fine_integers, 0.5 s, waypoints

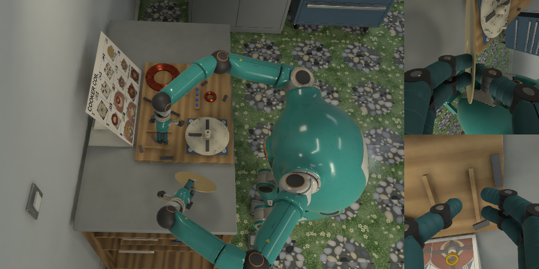R 591 2 117, -1 2 -100, -3 100 2, 20, tips 0 -19 145, 12 18 146, -12 18 147. L 447 237 177, -21 -74 -64, -17 -62 77, 0, tips 0 8 145, 12 -6 146, -12 -6 146. Base. Camera 383 821 1552, 3 -51 -86, -99 -14 4
59101,183,11724,494,-31298,-304,2010,0,-1914,14542,1151,1795,14642,-1152,1816,14668,44667,23675,17666,22504,-3030,-1471,0,0,790,14510,1152,-591,14584,-1151,-560,14606,0,0,0

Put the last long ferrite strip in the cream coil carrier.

57641,4729,5059,2962,-31160,-717,2062,0,-1956,14531,1152,1843,14637,-1151,1827,14664,44692,23687,17663,22500,-3008,-1466,0,0,-487,13910,1152,181,14247,-1151,269,14276,-21,-19,0
